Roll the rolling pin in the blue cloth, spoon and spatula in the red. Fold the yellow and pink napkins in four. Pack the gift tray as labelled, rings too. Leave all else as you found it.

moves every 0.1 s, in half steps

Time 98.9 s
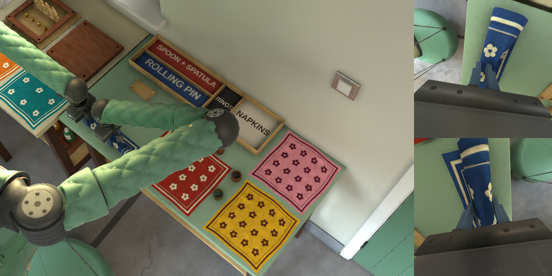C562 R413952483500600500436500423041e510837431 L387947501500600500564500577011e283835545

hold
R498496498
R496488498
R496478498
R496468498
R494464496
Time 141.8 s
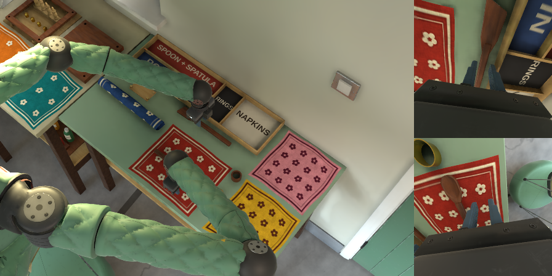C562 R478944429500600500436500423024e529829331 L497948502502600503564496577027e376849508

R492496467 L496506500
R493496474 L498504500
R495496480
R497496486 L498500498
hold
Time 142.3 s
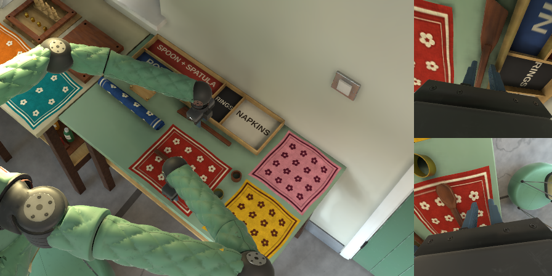C562 R478944423500600500436500423024e527829324 L497950502502600503564497577027e377850507

hold
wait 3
L496494500
hold
hold
hold
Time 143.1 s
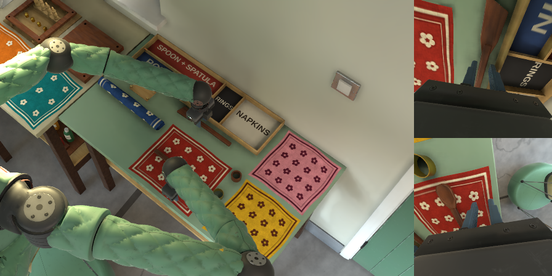C562 R478944423500600500436500423024e527829324 L497950502502600503564496576027e376850507

L496500498500500500497
L496504498e515510481
L498508498
L498508500
L496508498
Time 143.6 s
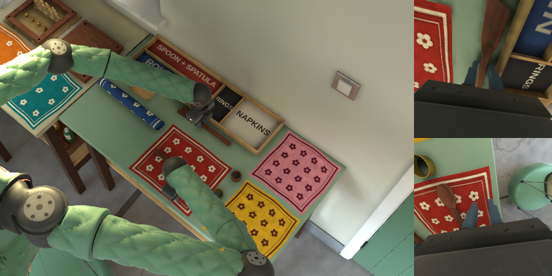C562 R478944423500600500436500423024e527829324 L497952502502600503564497576024e377851507

L496504500
hold
L498498500
L498496498500500498490
L498496498
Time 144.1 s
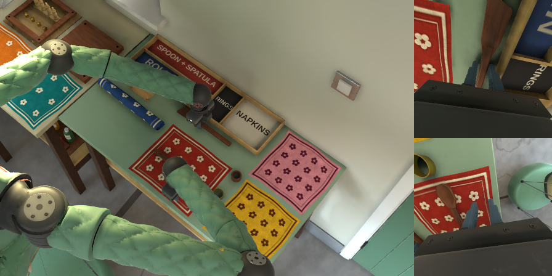C562 R478944423500600500436500423024e527829324 L497953502503600503564496576024e377852507

hold
hold
L498496500500500500491
L498496500500500500491
L496496500500500500491
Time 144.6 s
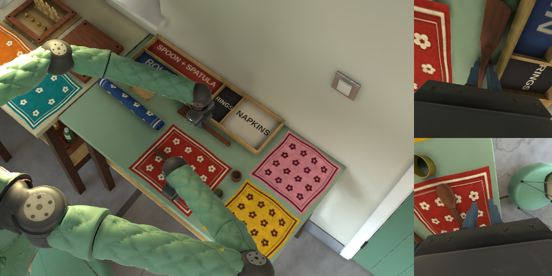C562 R478944423500600500436500423024e527829324 L497953502503600502564496576017e377852507

hold
hold
hold
L498496498
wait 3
L496490500
L496482498
L496474498
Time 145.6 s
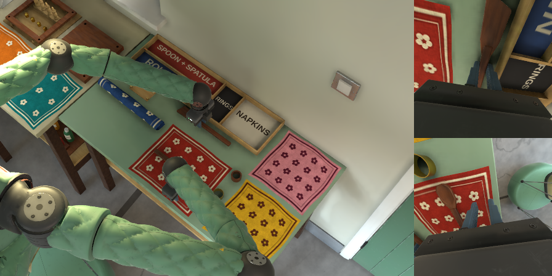C562 R478944423500600500436500423024e527829324 L497952502503600503564496577017e376851507

L496470496
L494472496
L492476494
L489482487
L485488477e510496493
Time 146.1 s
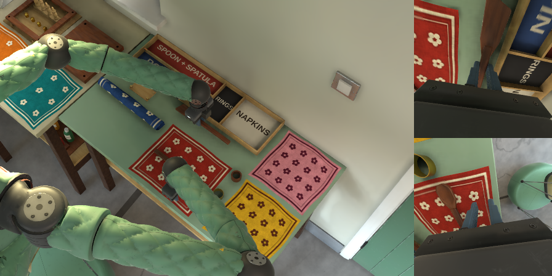C562 R478944423500600500436500423024e527829324 L496946500503600503564496576017e375847510

Re500506506 L478490465
L471490452
R496498498 L463492440
L458492434
L456492429e496498504
